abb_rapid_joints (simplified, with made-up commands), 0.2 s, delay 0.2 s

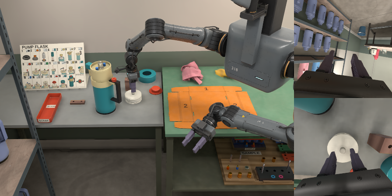R joints 113 22 120 100 49 14 -2, 299 -627 822, 1 0 -100, -50 -87 0, 41. L joints 70 28 -97 118 -9 -89 106, 537 20 924, 92 0 -39, 0 100 0, 49. Torso joints 334. Base. Camera 1351 629 1876, -56 -60 -57, -72 69 -3
T_ROB_R: MoveAbsJ [112.7,21.6,120.0,100.4,48.9,14.1,-1.5], v10, fine, tool0;
T_ROB_R: g_MoveTo 40.6;
T_ROB_L: MoveAbsJ [70.5,27.8,-97.2,117.6,-9.5,-89.5,105.9], v10, fine, tool0;
T_ROB_L: g_MoveTo 49.4;
Set_torso [333.7];
Set_base [0.0,0.0,0.0];

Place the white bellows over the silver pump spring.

T_ROB_R: MoveAbsJ [111.9,21.8,120.7,100.1,48.6,13.5,-1.3], v20, fine, tool0;
Set_base [0.0,-0.1,0.0];
